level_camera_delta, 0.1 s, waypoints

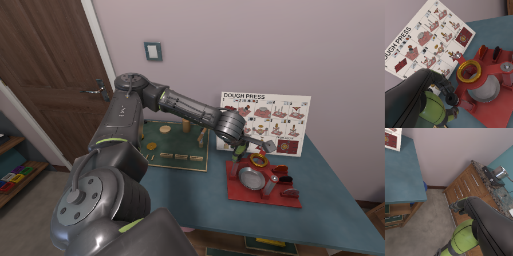R 497 325 -61, 0 100 0, 78 0 63, 96, tips 15 -12 123, 21 106 124, 4 106 125, -13 107 122, -28 104 102. L 171 424 368, 0 100 -1, -61 -1 -79, 30, tips 15 -24 124, 24 -70 126, 6 -69 125, -10 -41 66, -22 -39 60. Base. Head 51 38. Camera 576, 0 62 79, 100 0 0

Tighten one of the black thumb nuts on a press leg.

R500500500500500500500 L502500499501420501501t500500500i500501500m500501500r500500499l500500500 B501500499 E498500
